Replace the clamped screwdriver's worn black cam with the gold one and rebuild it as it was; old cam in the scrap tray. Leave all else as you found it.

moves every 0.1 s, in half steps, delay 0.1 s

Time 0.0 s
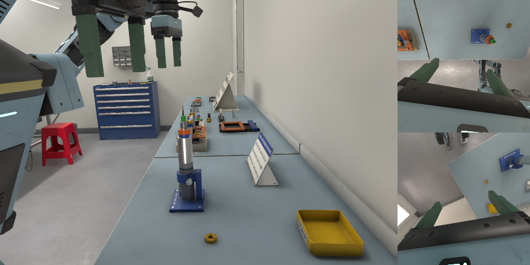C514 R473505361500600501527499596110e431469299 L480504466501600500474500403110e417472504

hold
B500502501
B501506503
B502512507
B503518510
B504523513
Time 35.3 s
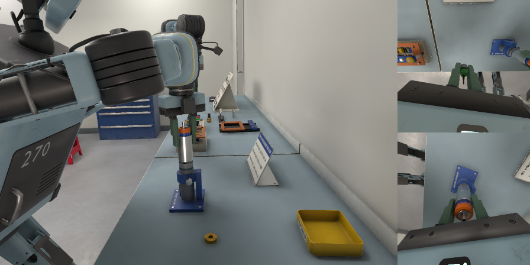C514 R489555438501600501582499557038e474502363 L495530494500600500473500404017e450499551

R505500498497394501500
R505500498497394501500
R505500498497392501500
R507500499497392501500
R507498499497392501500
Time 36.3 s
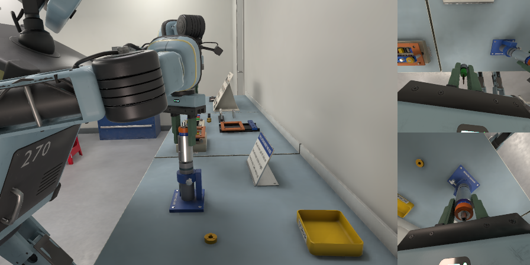C514 R490555438499600500415499553038e475508363 L495530494500600500474500404017e450499551

R504494502
hold
hold
R504482502501504498500
R504464502501510498500
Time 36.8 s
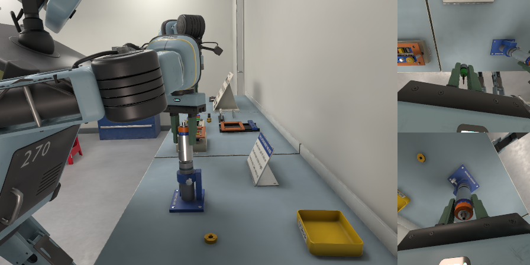C514 R490554437499600500413500550038e475508363 L495530494500600500473500404017e450499551

R504440502500520500500
R504420502500530500500e490448510
R503410504499536497500e484434509
R499412502498538499500e477424508
R502424496500534500500e479436505
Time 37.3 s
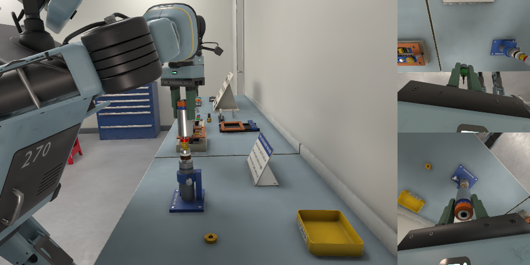C514 R490536438500600500427500569038e473497365 L495530494500600500473500404017e450499551

R511440488500530500500e485458499
R526470473500530500500
R541494463500530500500
R547518455500532500500
R549536451500534500500
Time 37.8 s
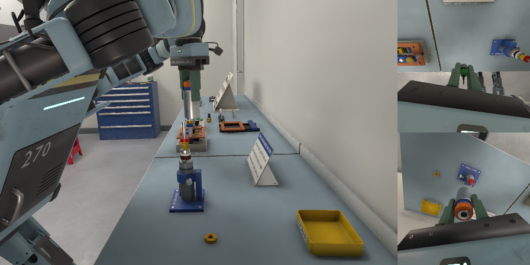C514 R497526431500600500451500587038e470488363 L495530494500600500473500404017e450499551

R545550454501536498500
R542562459501536498500
R541568461500536500500
R541568463500536500500
R538568464500536500500
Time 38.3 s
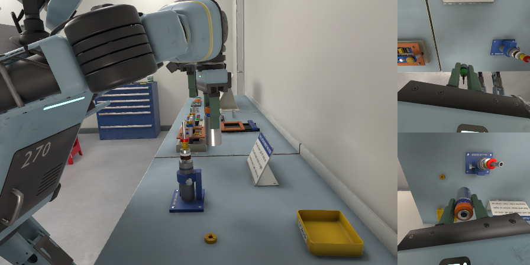C514 R509542419500600500483500599038e473496353 L495530494500600500474500404017e450499551

R535570464501536498500
R530572470501534498500
R525574475500534500500e502530483
R521576482500536500500e505540491
R516580488500536500500
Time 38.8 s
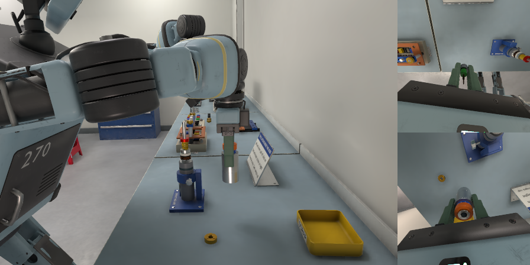C514 R517562411500600500516500599038e474506347 L495530494500600500473500404017e450499551

R509584491500536500500
R506580494499534497500
R501568498501528498500
R500550500500520500500
R500532500
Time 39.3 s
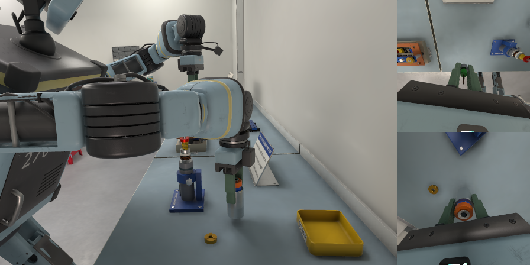C514 R519583409500600500545500589038e475518346 L495530494500600500474500404017e450500551

R500520500
R500510500
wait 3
R500500500
R500500500500500500514
hold
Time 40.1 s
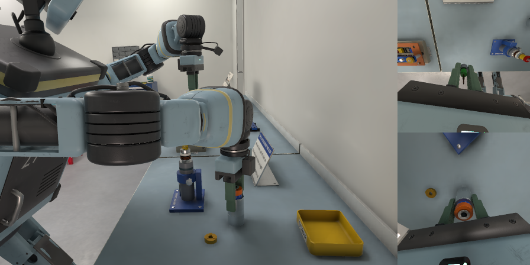C514 R519587409500600500547500588038e475520347 L495530494500600500473500404017e450500551

hold
hold
R499496502
R499482502
R500462500
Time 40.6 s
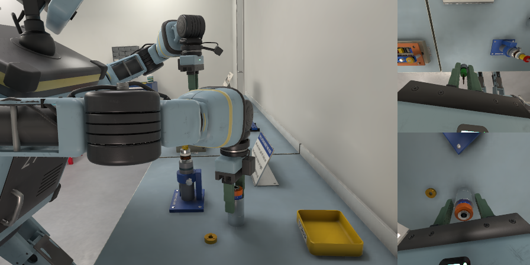C514 R519586409500600500547500588052e475520347 L495530494500600500473500404017e450500551

R501432498
R497410501500502500500
R487404507503510504500
R478412511505520507497
R472432514508526511500
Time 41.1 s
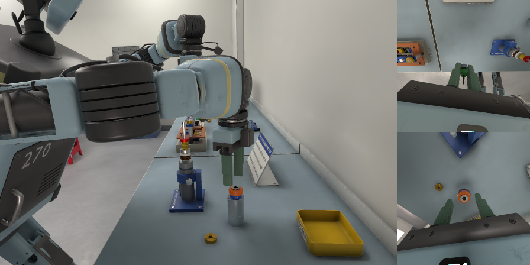C514 R518567410499600501550500587052e475511346 L495530494500600500474500404017e450500551

R467452519509530514500
R466466520509532514500
R466472520509532512500
R467474519510532510500
R467474519511530508496
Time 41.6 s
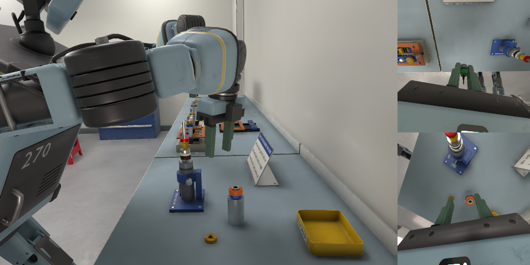C514 R509554415490599510572500569049e474506345 L495530494500600500473500404017e450500551

R469474520513530509500
R468474521513532509500
R468474521512532507500e494488478
R468474521512532507497
R471474521515532506500
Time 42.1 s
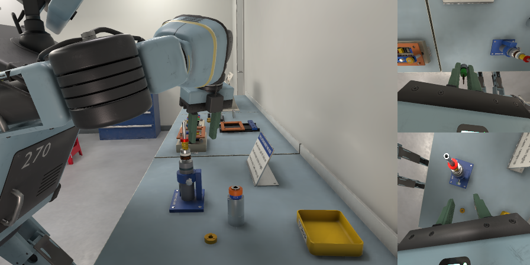C514 R500547420488596525590500545045e473504339 L495530494500600500474500404017e450500551

R472476522515532506500
R471478528516530504500
R470486534514530503500
R475506546511524501500
R481524556508518502500
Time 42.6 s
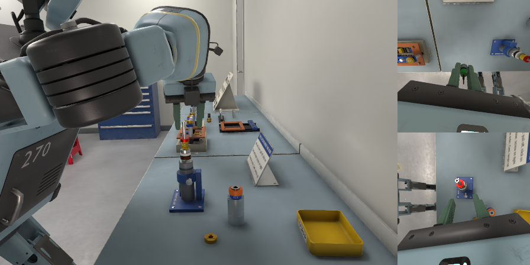C514 R492540428493591541599500516042e471503334 L495530494500600500473500404017e450499551

R489532551
R497526535
R499516518501500498500
hold
hold
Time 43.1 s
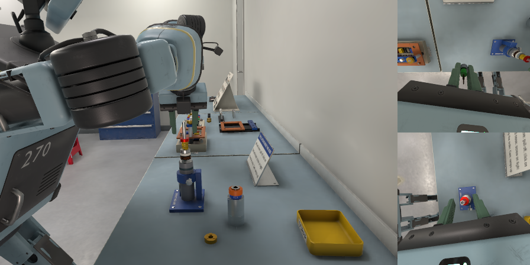C514 R490547439496589545600500508042e473505340 L495530494500600500474500404017e450499551

hold
R500516500
R500532500
R500550500e502518496
R500558500
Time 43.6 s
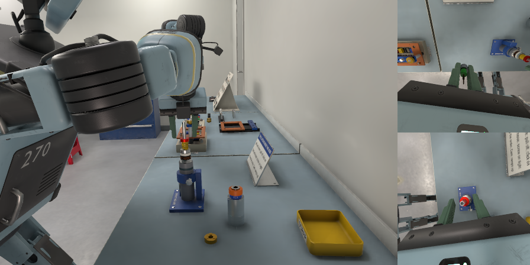C514 R490550439496589545600500508042e473507340 L495530494500600500473500404017e450499551

R500550500
R500532500
R500514500
R500504500
hold
